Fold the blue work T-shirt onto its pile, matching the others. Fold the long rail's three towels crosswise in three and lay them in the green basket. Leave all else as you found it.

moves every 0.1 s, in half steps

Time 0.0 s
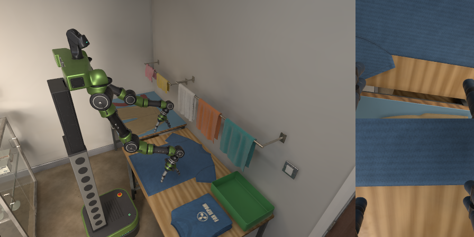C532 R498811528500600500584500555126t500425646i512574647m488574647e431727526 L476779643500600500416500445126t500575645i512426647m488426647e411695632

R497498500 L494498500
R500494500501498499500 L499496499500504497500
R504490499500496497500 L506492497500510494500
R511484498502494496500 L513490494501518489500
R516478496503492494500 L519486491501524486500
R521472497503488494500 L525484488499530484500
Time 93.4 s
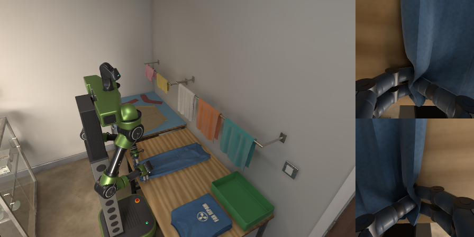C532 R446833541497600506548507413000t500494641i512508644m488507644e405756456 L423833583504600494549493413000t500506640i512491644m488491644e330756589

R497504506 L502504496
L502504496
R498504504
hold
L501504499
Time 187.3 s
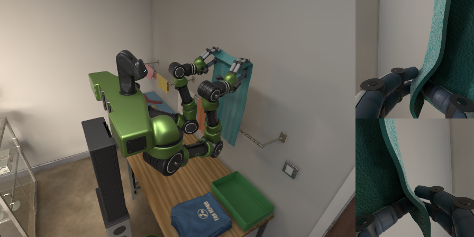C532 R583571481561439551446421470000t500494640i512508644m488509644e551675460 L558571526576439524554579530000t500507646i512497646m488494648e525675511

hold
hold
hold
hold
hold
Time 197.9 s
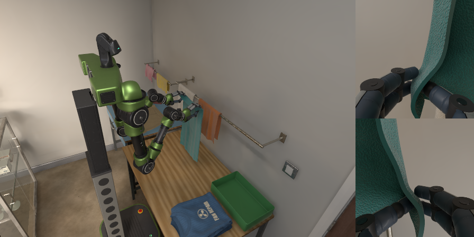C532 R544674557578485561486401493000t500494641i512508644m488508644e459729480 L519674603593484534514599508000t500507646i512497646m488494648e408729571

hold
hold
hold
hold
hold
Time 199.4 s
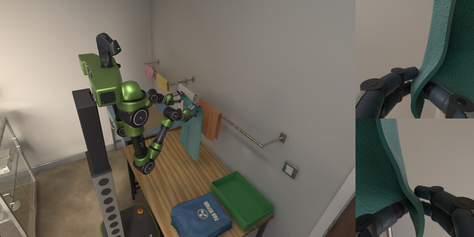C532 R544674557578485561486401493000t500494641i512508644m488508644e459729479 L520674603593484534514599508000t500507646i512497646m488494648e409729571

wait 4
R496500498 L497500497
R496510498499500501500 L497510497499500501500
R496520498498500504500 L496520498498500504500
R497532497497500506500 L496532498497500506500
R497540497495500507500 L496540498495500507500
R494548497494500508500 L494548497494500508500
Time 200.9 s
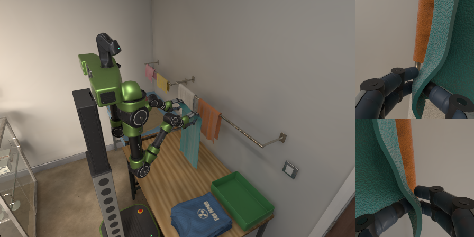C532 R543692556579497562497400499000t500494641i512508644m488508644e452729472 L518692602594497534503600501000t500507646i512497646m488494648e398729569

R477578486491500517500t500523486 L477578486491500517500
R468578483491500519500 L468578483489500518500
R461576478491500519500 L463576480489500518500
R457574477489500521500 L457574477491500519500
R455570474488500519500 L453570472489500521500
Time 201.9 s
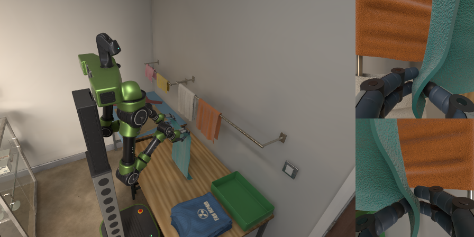C532 R526723547575528560525404514000t500494641i512508644m488508644e439727455 L501723592590528533475596486000t500507646i512497646m488495648e377727566

R439558466488500519500 L439558466488500519500
R439556466488500519500 L439558466489500521500
R442558466489500521500 L442558466489500521500
R443558468489500521500 L443558468489500521500
R443560468489500521500 L443560468488500519500
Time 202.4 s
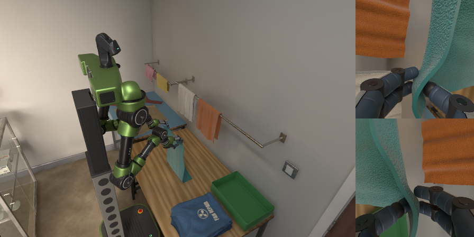C532 R513736540570543557538410521000t500494641i512507644m488508644e434724446 L488736585585543530462590479000t500506646i512497646m488495648e366723566

R443562468488500519500 L445560469488500519500
R443562468488498519500 L445562469488500519500
R445562469489500518500 L445562469489500518500
R445562469491500519500 L445562469489502518500
R445562469491500519500 L445562469489502521500
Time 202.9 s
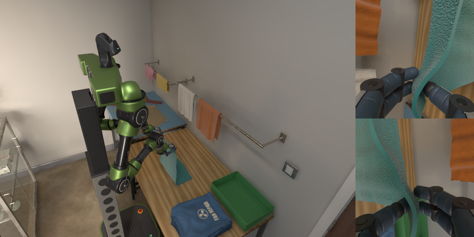C532 R501750533563557553550418528000t500494641i512507644m488508644e431720437 L476750579578556526450582472000t500506645i512497646m488495648e357719568

R446562468489500521500 L445562469489500521500
R445562469488498519500i500480489 L446562468488500519500
R445562469488500519500 L445562469489500518500t500466476
R445562469489500518500 L445562469489500518500
R445562469489500521500 L445562469489500521500
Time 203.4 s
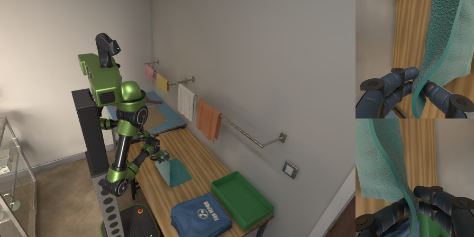C532 R490763527555569548561428534000t500494641i512507644m488508644e431717430 L465763572570569521439572466000t500506645i512497646m488495648e350716572

R446562468489500521500 L445562469488500522500
R446560468488500522500 L445560469488500522500
R445560469486500523500 L445560469486500523500
R445560469486500523500t500524485 L446560468486500523500
R448558469486500523500 L448560469486500523500
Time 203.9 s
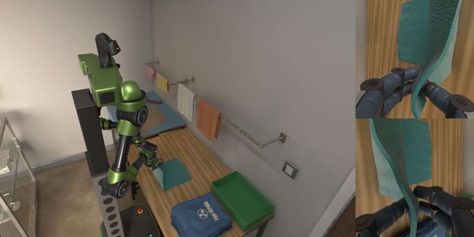C532 R477776520543581541571442540000t500493641i512507644m488508644e432715426 L453776565558580514429558460000t500506645i512497646m488495648e348714575

R450556472488498522500 L450556472488500522500
R455552474489498521500 L452552474489500521500
R457546477491500519500 L456546475488500519500
R460542477491500519500 L460542477489502518500
R466538480491500517500 L466538480489500515500
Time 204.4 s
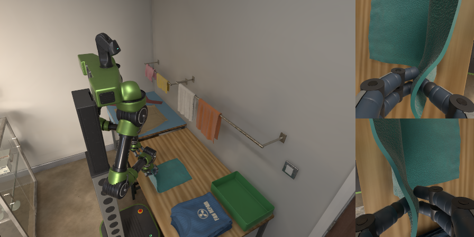C532 R467788514530589534579456544000t500493641i512507644m488508644e433714424 L442788560545589507421543456000t500506645i512497646m488495647e348714577

R468534483492500515500 L470534482491500514500
R472530485492500512500 L474530486494500511500
R478524488495500510500 L478524488495500510500
R486516491 L485516492
R493508495498500504500 L493508495498500504500
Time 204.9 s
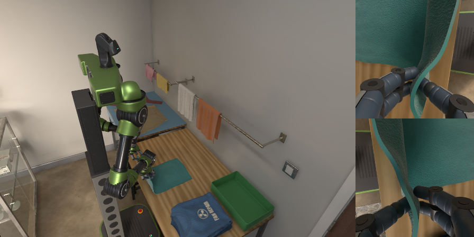C532 R462794511523593530582465546000t500493641i512507644m488508644e434715424 L437794557538592503418535454000t500506645i512497646m488495647e348714579

hold
hold
hold
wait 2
R504500502 L504500502
hold
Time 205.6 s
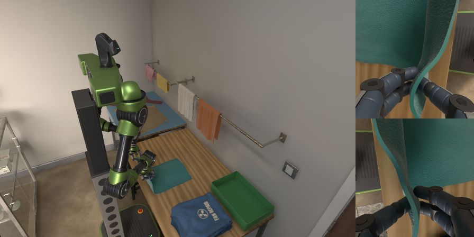C532 R461794511522593530582466546000t500493641i512507644m488508644e434715425 L436794556537593503418534454000t500506645i512497646m488495647e349714578

hold
hold
hold
R503508503499500501500 L504508502497500503500
R507518505498500504500 L508518503497500506500
R512528508495500507500 L514528506495500507500
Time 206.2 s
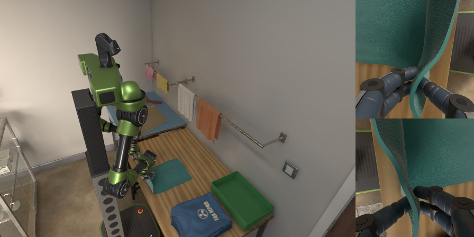C532 R462795511521593530582467546000t500493641i512507644m488508644e433716426 L437795557536593502418533454000t500506645i512497646m488495647e350715576

R518534511495500510500 L518534511495500510500
R525542515494500511500 L523542514494500511500
R532546517492500512500 L530546518492500512500
R537548520491500514500 L536548522491500514500
R540546523491500514500 L540546523492500515500
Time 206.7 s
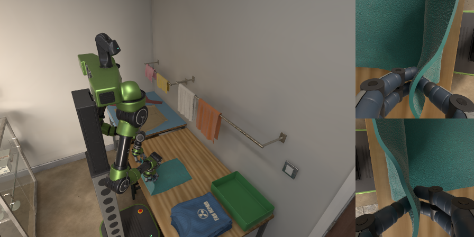C532 R466803514514596526585475547000t500493641i512507644m488508644e432721439 L441803559530596498415525453000t500506645i512497646m488495647e359721568

R540544523491500514500 L541544525492500515500
R543544523491500514500 L543544523494500514500
R543544523491500514500 L543544523492500515500
R541544525492500515500 L540544523492500515500
R540544523491500517500 L540544523491500517500
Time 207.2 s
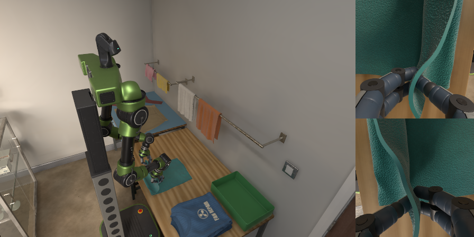C532 R476814519503598519587488548000t500493641i512507644m488508644e438727455 L451814564518598492413512452000t500506645i512497646m488495647e377727565

R540544523489500518500 L540546523491500517500
R539546522489500518500 L540546523491500519500
R537546520488500519500 L539548522489500521500
R533544519488500519500 L533544519489500521500
R528540515489500518500 L528538515489500518500
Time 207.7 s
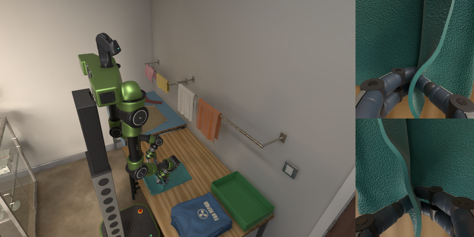C532 R484824523489599512587504549000t500493641i512507644m488508644e452729471 L459824569504599484413496452000t500506645i512497646m488495647e398729568

R521532511492500515500 L519530512492500515500
R514524509492500512500 L514524509492500512500
R507514505 L507514505
hold
hold
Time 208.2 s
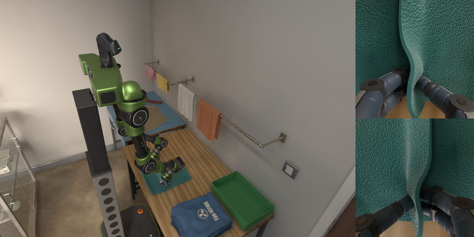C532 R487829525481598507586514548000t500493642i512507644m488508644e461729480 L462829570496598479413486452000t500506645i512497646m488495647e410729572

hold
hold
hold
hold
hold
R497498497
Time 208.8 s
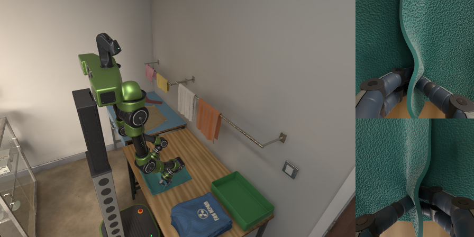C532 R487829525481598507586514548000t500493642i512507644m488508644e461729480 L462829570496598479413486452000t500506645i512497646m488495647e410729572

hold
hold
hold
hold
R501498501t500520488i500484492m500483492 L500500500t500469479i500523486m500526484
R503498503501500499500t500517491i500486494m500486494 L504500502t500481489i500512493m500515491
